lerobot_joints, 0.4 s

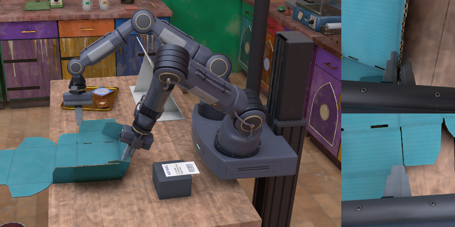R joints 3 57 -2 65 -5 58 -91, 611 -192 78, 0 24 -97, 100 -1 0, 0. L joints 3 51 26 122 -108 40 21, 444 62 51, 41 -8 -91, -91 -3 -41, 3. Torso joints 538. Base. Camera 525 1492 923, -15 -89 -44, -99 15 2
{"right_j1.pos": 3.3, "right_j2.pos": 56.8, "right_j3.pos": -1.7, "right_j4.pos": 64.7, "right_j5.pos": -5.3, "right_j6.pos": 57.8, "right_j7.pos": -91.0, "right_grip.pos": 0, "left_j1.pos": 2.8, "left_j2.pos": 50.6, "left_j3.pos": 26.3, "left_j4.pos": 121.8, "left_j5.pos": -107.7, "left_j6.pos": 40.4, "left_j7.pos": 21.1, "left_grip.pos": 2, "t1.pos": 537.6, "forward.pos": 0.0, "left.pos": 0.0, "turn_left.pos": 0.0}

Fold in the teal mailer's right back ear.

{"right_j1.pos": 12.6, "right_j2.pos": 66.7, "right_j3.pos": 4.7, "right_j4.pos": 47.7, "right_j5.pos": 0.4, "right_j6.pos": 66.3, "right_j7.pos": -100.5, "right_grip.pos": 0, "left_j1.pos": 3.7, "left_j2.pos": 50.1, "left_j3.pos": 26.6, "left_j4.pos": 121.9, "left_j5.pos": -107.6, "left_j6.pos": 39.1, "left_j7.pos": 20.8, "left_grip.pos": 0, "t1.pos": 537.6, "forward.pos": -0.1, "left.pos": 0.1, "turn_left.pos": 0.0}
